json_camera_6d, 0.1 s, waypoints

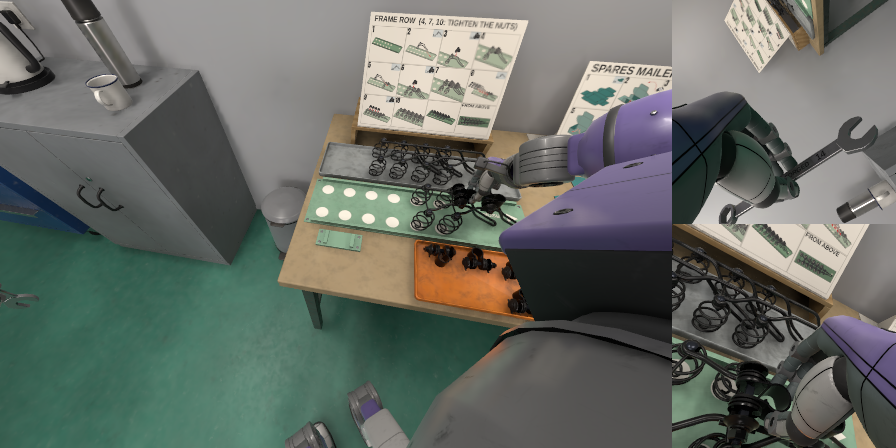R 344 -75 601, -6 55 83, 37 -76 53, 20, tips 15 28 124, 24 65 125, 7 61 125, -10 43 56. L -510 86 331, -49 -71 50, -87 40 -29, 7, tips 14 -37 125, 22 -59 126, 4 -59 126, -10 -41 66. Base. Head -30 55. Camera 559, 0 -58 -82
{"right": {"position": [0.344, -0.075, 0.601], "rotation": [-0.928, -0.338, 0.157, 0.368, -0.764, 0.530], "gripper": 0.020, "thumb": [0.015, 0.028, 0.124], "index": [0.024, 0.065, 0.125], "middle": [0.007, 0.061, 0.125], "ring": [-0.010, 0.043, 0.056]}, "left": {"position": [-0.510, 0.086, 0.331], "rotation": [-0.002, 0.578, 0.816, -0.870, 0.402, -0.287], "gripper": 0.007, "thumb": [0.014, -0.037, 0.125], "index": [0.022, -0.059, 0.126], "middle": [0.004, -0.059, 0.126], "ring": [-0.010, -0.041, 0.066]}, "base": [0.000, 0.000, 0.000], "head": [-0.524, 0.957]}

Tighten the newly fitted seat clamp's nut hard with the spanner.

{"right": {"position": [0.344, -0.072, 0.606], "rotation": [-0.927, -0.340, 0.158, 0.370, -0.764, 0.528], "gripper": 0.006, "thumb": [0.017, 0.052, 0.116], "index": [0.022, 0.051, 0.121], "middle": [0.006, 0.051, 0.120], "ring": [-0.010, 0.043, 0.056]}, "left": {"position": [-0.510, 0.085, 0.331], "rotation": [-0.002, 0.578, 0.816, -0.869, 0.402, -0.287], "gripper": 0.000, "thumb": [0.015, -0.054, 0.119], "index": [0.021, -0.051, 0.123], "middle": [0.004, -0.052, 0.122], "ring": [-0.010, -0.041, 0.065]}, "base": [0.000, 0.000, 0.000], "head": [-0.521, 0.956]}
